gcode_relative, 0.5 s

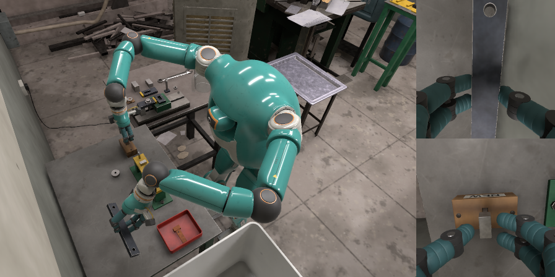R 469 -223 88, -1 0 -100, 2 100 0, 23, tips 0 -20 146, 12 20 147, -12 19 147. L 646 190 162, 52 -4 -85, 85 -1 52, 21, tips 0 19 145, 12 -19 146, -12 -19 146. Base. Camera 699 645 1033, -41 -53 -74, -83 56 5

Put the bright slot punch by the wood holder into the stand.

T1 G91 G1 X-0.2 Y-0.4 Z-8.8 A0.0 B0.0 C0.0 S0.0
T1 M100 (thumb) 0.0 5.3 0.1
T1 M100 (index) 0.0 -6.3 0.1
T1 M100 (middle) 0.0 -4.6 0.1
T2 G91 G1 X0.0 Y0.0 Z0.0 A0.0 B0.0 C0.0 S6.5
T2 M100 (thumb) 0.0 0.1 1.0
T2 M100 (index) 0.0 0.6 -1.0
